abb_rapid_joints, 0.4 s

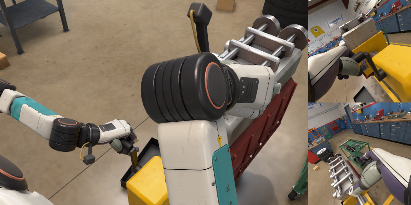R joints 24 69 23 135 68 -94 108, 417 -337 1430, 60 56 -57, 61 -78 -12, 93, tips 15 -10 122, 21 103 119, 4 105 123, -13 105 119, -28 101 98. L joints 35 26 -81 121 -16 -73 81, 393 -86 1020, 31 -28 -91, -91 19 -37, 0, tips 36 -54 110, 19 -33 88, 5 -31 81, -9 -27 72, -19 -29 65. Torso joints 593. Camera 34 -497 1753, 53 47 -70, 67 -75 0
T_ROB_R: MoveAbsJ [24.2,69.0,23.2,135.1,67.8,-94.3,108.4], vmax, fine, tool0;
T_ROB_R: g_MoveTo 93.1;
T_ROB_R: Set_thumb [14.8,-9.7,122.0];
T_ROB_R: Set_index [21.3,103.4,119.1];
T_ROB_R: Set_middle [3.9,105.1,122.9];
T_ROB_R: Set_ring [-12.6,105.4,119.5];
T_ROB_R: Set_little [-28.4,101.5,98.4];
T_ROB_L: MoveAbsJ [34.8,25.5,-81.0,120.8,-15.8,-72.6,81.3], vmax, fine, tool0;
T_ROB_L: g_MoveTo 0.0;
T_ROB_L: Set_thumb [35.7,-53.9,110.0];
T_ROB_L: Set_index [19.2,-33.4,87.9];
T_ROB_L: Set_middle [5.4,-30.6,81.3];
T_ROB_L: Set_ring [-8.5,-26.6,72.3];
T_ROB_L: Set_little [-18.7,-28.6,65.1];
Set_torso [592.5];

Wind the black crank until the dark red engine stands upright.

T_ROB_R: MoveAbsJ [24.5,69.3,22.5,134.9,67.7,-93.9,108.6], vmax, fine, tool0;
T_ROB_L: MoveAbsJ [35.6,25.7,-80.3,119.4,-12.9,-71.8,80.8], vmax, fine, tool0;
T_ROB_L: g_MoveTo 87.6;
T_ROB_L: Set_thumb [20.3,7.3,122.4];
T_ROB_L: Set_index [21.2,-99.2,120.2];
T_ROB_L: Set_middle [3.9,-97.2,123.8];
T_ROB_L: Set_ring [-12.0,-100.7,120.6];
T_ROB_L: Set_little [-28.3,-96.9,100.8];
